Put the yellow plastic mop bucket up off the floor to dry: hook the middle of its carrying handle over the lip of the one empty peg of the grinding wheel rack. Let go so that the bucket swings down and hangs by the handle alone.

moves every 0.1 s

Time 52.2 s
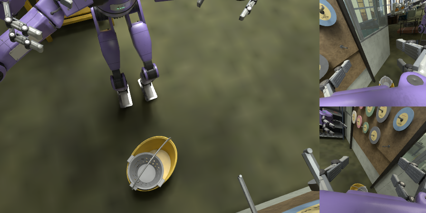C569 R436628355587532463465487407128e355685356 L544649385448519417416503554128e591712472

hold
L499505498502500500500
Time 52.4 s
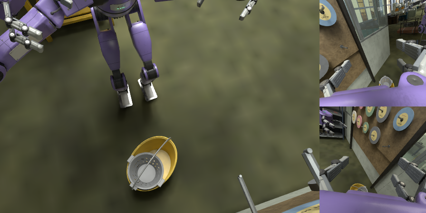C569 R436628355587532463465487407128e355685356 L544650385448519417416502554128e591712472

L497512495504501500500
L495521492507502499500
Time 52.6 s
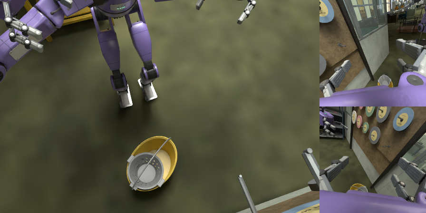C569 R436628355587532463465487407128e355685356 L543653383447523418416500555128e591712473

L494529489511503499500
L492538486514503499500
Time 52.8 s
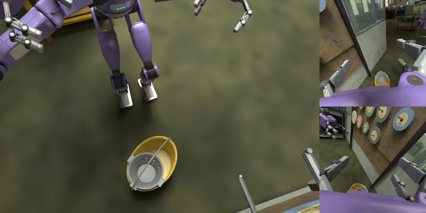C569 R436628355587532463465487407128e355685356 L541660380445531422418496557128e592711473

L491545484515503498500
L490549483516504498500
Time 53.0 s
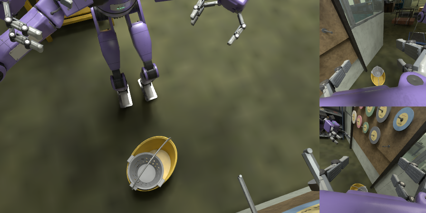C569 R436628355587532463465487407128e355685356 L539671377443540428419490558128e592709474

L489550482517504498500
L489550482516503497500
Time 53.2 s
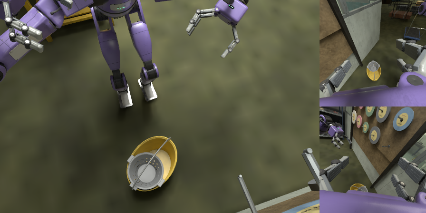C569 R436628355587532463465487407128e355685356 L536682373442550436421484559128e593706474

L489550483515502497500
L489550484515502497500
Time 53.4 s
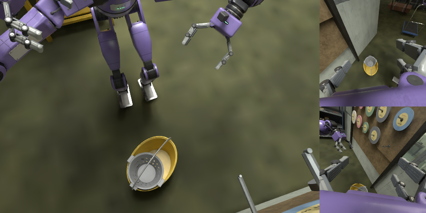C569 R436628355587532463465487407128e355685356 L534693369442558443422479559128e595702473

L489549484514503496500
L489549484513503496500
